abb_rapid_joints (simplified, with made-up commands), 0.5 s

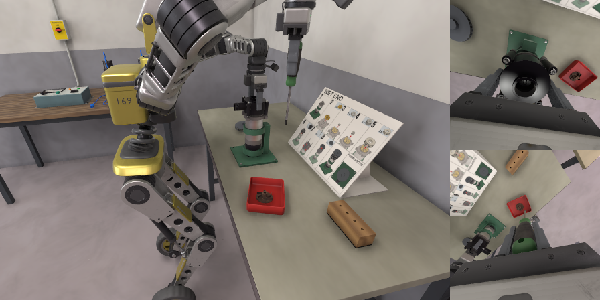R joints 155 53 -125 92 -53 109 63, 374 -314 449, -1 0 -100, -50 -87 1, 32. L joints 102 24 -91 104 102 -91 82, 395 45 243, 0 0 -100, 4 -100 0, 88. Torso joints 370. Base. Camera 118 -868 565, 14 86 -49, 98 -17 -2
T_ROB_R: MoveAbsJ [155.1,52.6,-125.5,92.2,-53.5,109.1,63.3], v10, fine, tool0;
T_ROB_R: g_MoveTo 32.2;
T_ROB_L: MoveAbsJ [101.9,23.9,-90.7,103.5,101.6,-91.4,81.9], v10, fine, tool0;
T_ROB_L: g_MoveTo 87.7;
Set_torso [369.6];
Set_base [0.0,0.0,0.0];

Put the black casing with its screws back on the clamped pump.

T_ROB_R: g_MoveTo 22.7;
T_ROB_L: MoveAbsJ [101.0,23.9,-91.3,104.0,100.5,-90.6,82.3], v20, fine, tool0;
T_ROB_L: g_MoveTo 77.7;
